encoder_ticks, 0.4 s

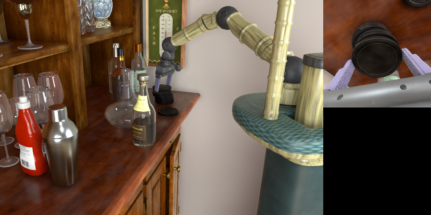R joints -10 61 34 71 -37 48 9, 639 301 83, 13 11 -98, -64 76 0, 98. Torso joints 881. Camera -823 741 540, 90 -27 -35, -28 -96 1
1937,2740,2433,2857,1631,2595,2151,98,881

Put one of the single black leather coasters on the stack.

1940,2744,2430,2869,1628,2576,2154,96,881
